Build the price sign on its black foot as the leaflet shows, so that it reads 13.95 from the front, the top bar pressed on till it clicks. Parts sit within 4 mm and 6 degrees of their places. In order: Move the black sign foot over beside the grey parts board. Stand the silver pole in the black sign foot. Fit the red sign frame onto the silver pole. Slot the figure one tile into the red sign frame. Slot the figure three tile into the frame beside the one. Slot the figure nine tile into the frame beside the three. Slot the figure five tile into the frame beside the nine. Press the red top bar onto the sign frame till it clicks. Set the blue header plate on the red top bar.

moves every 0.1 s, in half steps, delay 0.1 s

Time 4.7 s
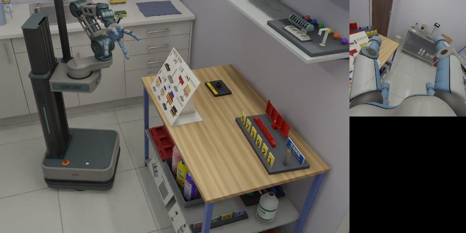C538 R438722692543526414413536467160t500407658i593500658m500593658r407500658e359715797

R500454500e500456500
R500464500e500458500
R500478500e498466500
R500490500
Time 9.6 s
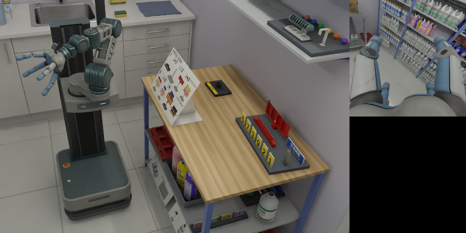C538 R354713588435526428438536570160t500407658i593500658m500593658r407500658e422703703

B569499485
B568499485
B566499486
B563499487
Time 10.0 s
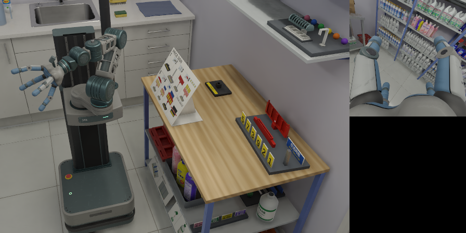C538 R359713560432526432441536572160t500407658i593500658m500593658r407500658e433703672

B559499487
B554499488
B548499490
B542500492
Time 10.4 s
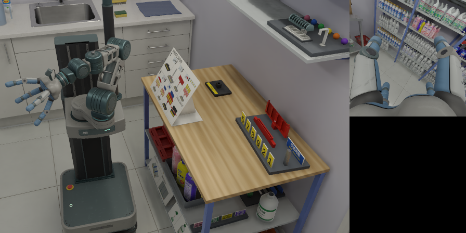C538 R362713537429526435444536575160t500407658i593500658m500593658r407500658e440703645

B535500494
B527500494
B519500495
B511500497
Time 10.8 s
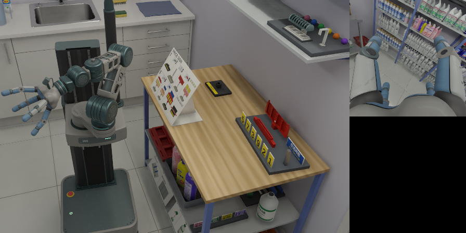C538 R364713523428526436446536576160t500407658i593500658m500593658r407500658e445703628

B504500500
B501500504
B502500511
B505500518
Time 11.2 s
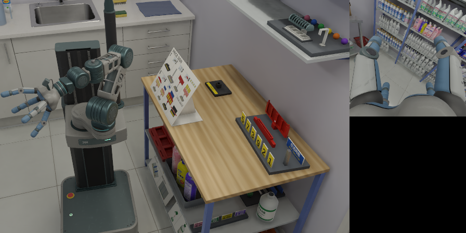C538 R365713522428526436445536576160t500407658i593500658m500593658r407500658e445703625

B506500524
B508500530
B509500536
R502500499 B511500541
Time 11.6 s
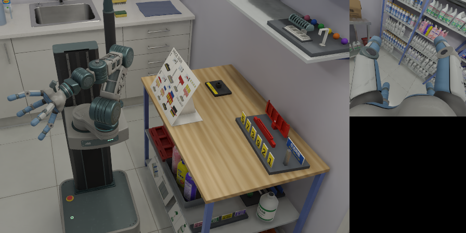C538 R374713516434526430439536571160t500407658i593500658m500593658r407500658e446703626

B513500546
B514501551
B515501557
B516501560
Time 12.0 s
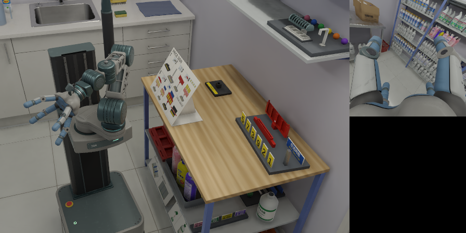C538 R393713509445526421430536561160t500407658i593500658m500593658r407500658e447703628

B517501564
B519501568
B520501572
B520501576
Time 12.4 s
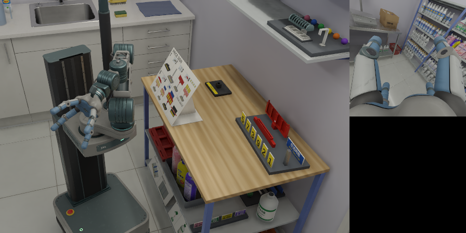C538 R419713503462526411419536546160t500407658i593500658m500593658r407500658e449703631

B521502579
R501500501 B522502581
B522502581
B522502581
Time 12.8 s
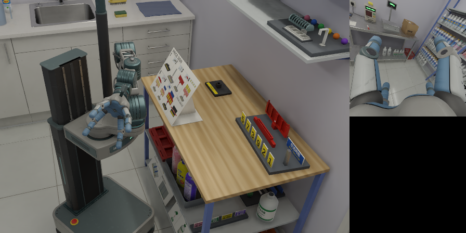C538 R452713504484526405410536525160t500407658i593500658m500593658r407500658e449703634

B523502583
B523502583
B523502583
B522502582
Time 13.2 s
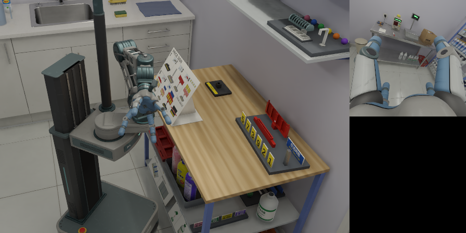C538 R486713513509526404407536501160t500407658i593500658m500593658r407500658e449703638

B522502581
B522502579
B521502577
B520502574
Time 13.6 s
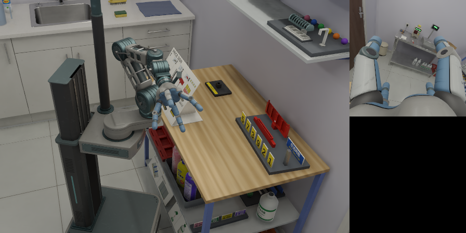C538 R515713530533526409409536478160t500407658i593500658m500593658r407500658e448703642

B520502571
B519502568
B518502564
B516502560
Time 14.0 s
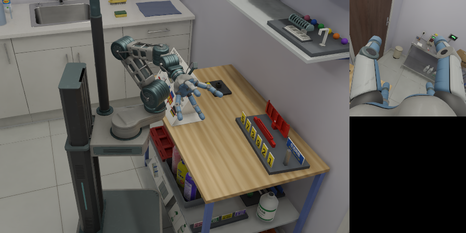C538 R537713550552526419417536458160t500407658i593500658m500593658r407500658e447703645

B515501556
R500500498 B514501551
R500500498 B513501547
B511501542
